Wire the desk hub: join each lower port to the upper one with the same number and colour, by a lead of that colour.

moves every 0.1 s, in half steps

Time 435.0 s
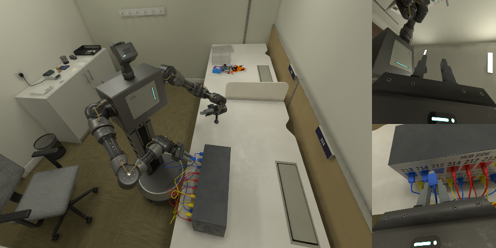C545 R488738404573567486484497401020e416684351 L512688463439453436575440472035e508715559

R509556469512516509500 L508476510499492494500
R521564486 L507480508499494496500
R522556492500500500500 L503484507
R515538495 L501490504500498500500
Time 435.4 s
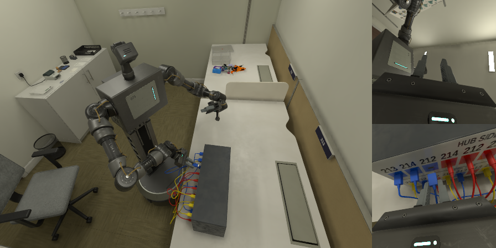C545 R491748401570570485479500402020e412688350 L513685464440454434575438475035e507715561

R509518498 L500494502
hold
hold
hold
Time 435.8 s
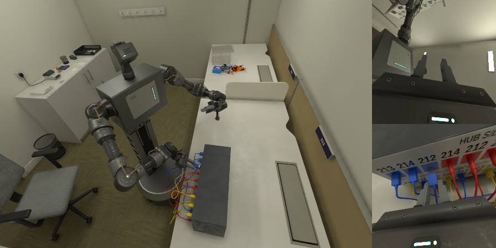C545 R492751401570570485479500402020e412688350 L513684464441454434575438475035e506715562

hold
R504500501
R514500501
R523500499500502500500
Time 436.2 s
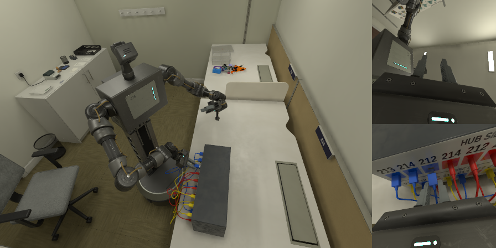C545 R494751401570569485479500402020e412688351 L513684464441454434575438475035e506715562

R528500496
R528500496
R525500497 L500500500
R523500497
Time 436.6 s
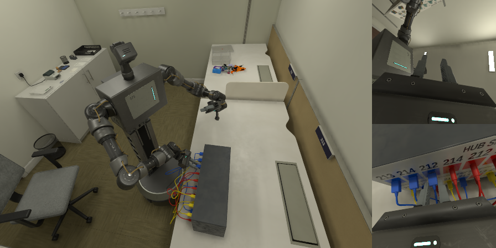C545 R497751400570570484478499402020e415688352 L512684464440454434575438475035e506715562

R521500496
R519500498
R521500496
R526500495
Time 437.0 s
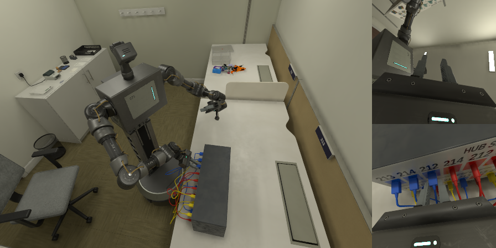C545 R497751400570570484478500402020e415688353 L512683464440454434575438475035e506715562

L506502499500500500500
R528500496
hold
R530500494
hold
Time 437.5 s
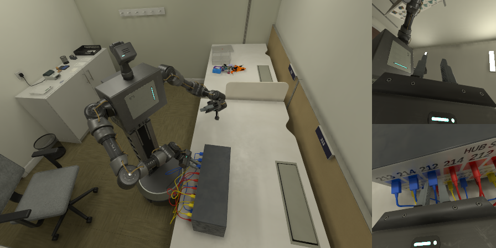C545 R497751400569570484479499402020e415688353 L512683464440454434574438475035e506715562

hold
hold
R504502499500500498514
R502500500
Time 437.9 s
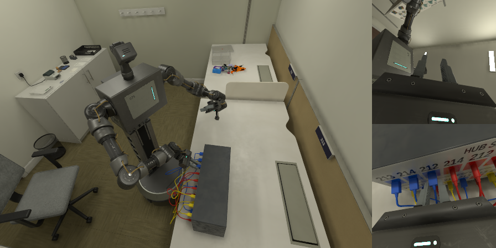C545 R497751400569570485479500402020e415688353 L512684464440454434575438476035e506715562

hold
hold
R496498499500500498500 L496498499
hold
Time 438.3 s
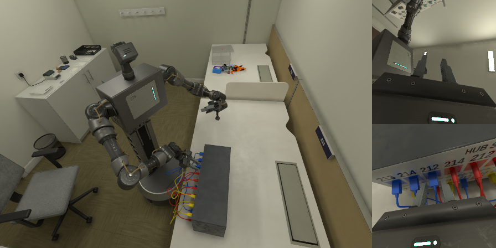C545 R498751400570570485479500402034e415688352 L513684464440454434575438476035e506715562

hold
hold
hold
hold
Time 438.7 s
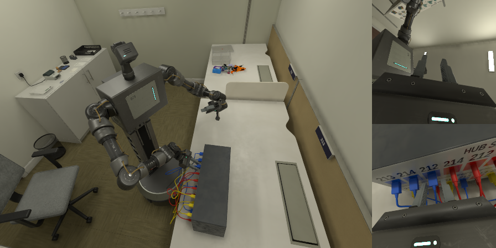C545 R497751400570570485479500402034e414688352 L513684464440454434575438476035e506715561

R500500502 L498500502
hold
R498498502
R485484503
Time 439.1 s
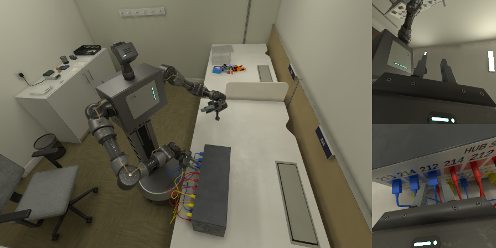C545 R497750400570570485479500402034e415688352 L513684464440454434575438476035e506715562

R468468507
R455446511e493498492
R450428514e529470500
R463412511500498500500e568422508
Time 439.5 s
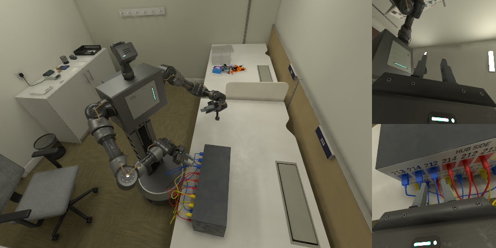C545 R489742402570570485479501402034e414686351 L513684464440454434575438475035e506715562

R483404505e599368515
R494416499e592352519
R499434496e568366518
R499460496
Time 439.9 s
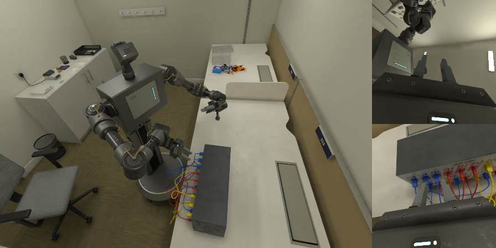C545 R487724403571569486480500402034e429662353 L513684464440454434575438476035e506715562

hold
hold
hold
hold
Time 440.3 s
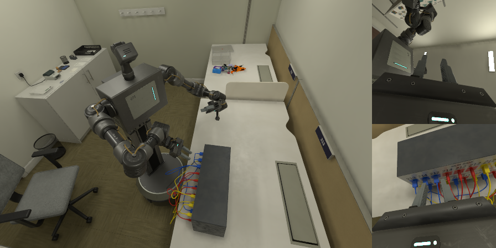C545 R487723402570570485479500402034e431658354 L513684464440454434575438475035e506715562

hold
hold
R498498502
hold
R500500502
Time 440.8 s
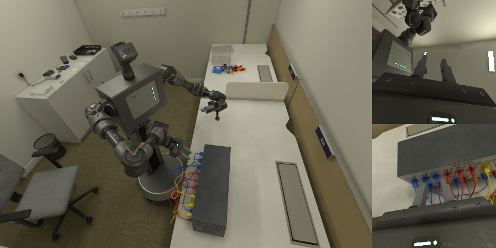C545 R487723402570570485479500402034e431658354 L513684464440454434575438475035e506715562

hold
hold
hold
R496506479507500508500e462494467
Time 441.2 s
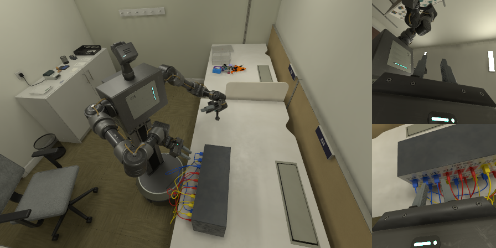C545 R487723402570570485479500402034e431658354 L513684464440454434575438475035e506715562

R491510455515502515500e421504436
R478510428529502527500e377504415
R464506421540502533500
R449490424550504533500
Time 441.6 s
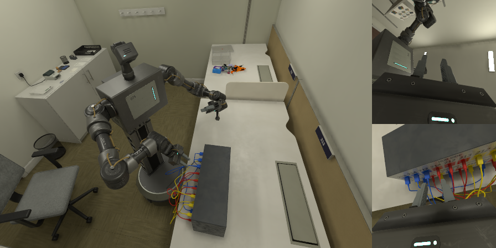C545 R484725392558581496477512403034e413658341 L513684464440454434575438475035e506715562

R434474437557508530500
R419458450558510527500
R409448458559512523500
R400440462555512520500
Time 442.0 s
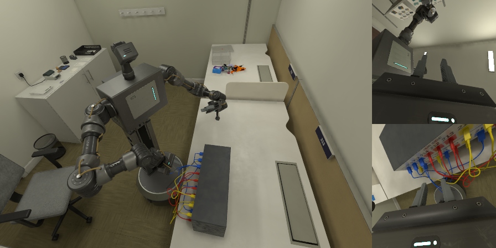C545 R469719381544586525466542416034e387654331 L513684464440454434575438476035e506715562

R394434467551512519500
R389428472545510518500
R390426479540508515500
R391428483534504511500
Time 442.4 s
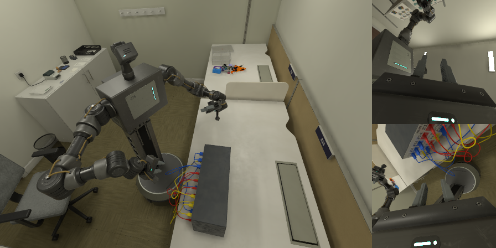C545 R446703375537578550455562436034e362650329 L513684464440454434575438475035e506715562

R397430484529504510500
R415444486521502508500
R440460491515500507500
R468480495
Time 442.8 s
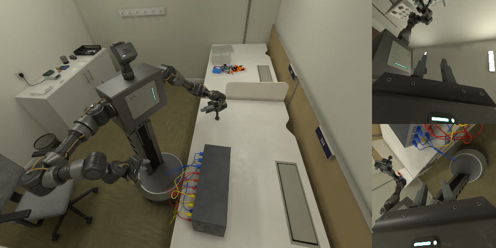C545 R431693373535572560451568446034e345647332 L512684464440454434575438475035e506715562

R490492500503500503500
hold
R500500500
hold
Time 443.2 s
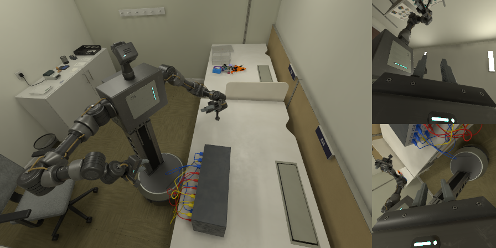C545 R431693373534572560450568446034e343646332 L513684464440454434575438476035e506715562

hold
hold
hold
hold
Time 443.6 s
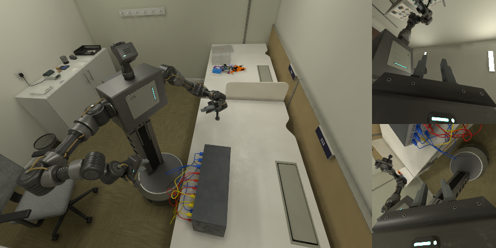C545 R431693372534572560450568446034e344646332 L513684464440454434575438475035e506715562

hold
hold
hold
hold
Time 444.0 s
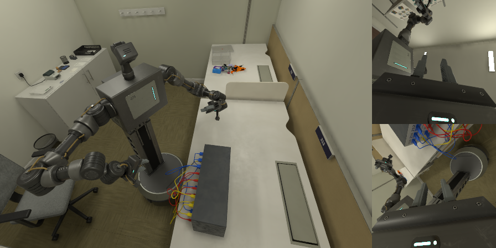C545 R431693372534572560450568446034e344646332 L513684464440454434575438475035e506715562

done
